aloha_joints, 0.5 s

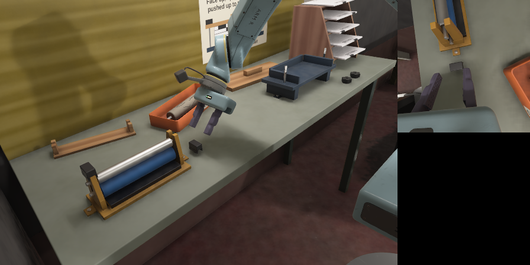R joints -30 44 -15 103 61 57 34, 547 301 67, 0 65 -76, 100 0 0, 43. Torso joints 423. Camera 65 682 410, 67 -54 -52, -66 -75 -7
[-0.529, 0.776, -0.259, 1.796, 1.070, 1.001, 0.590, 0.60, 0.423]

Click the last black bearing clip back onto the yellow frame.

[-0.528, 0.799, -0.251, 1.793, 1.093, 0.989, 0.573, 0.60, 0.423]
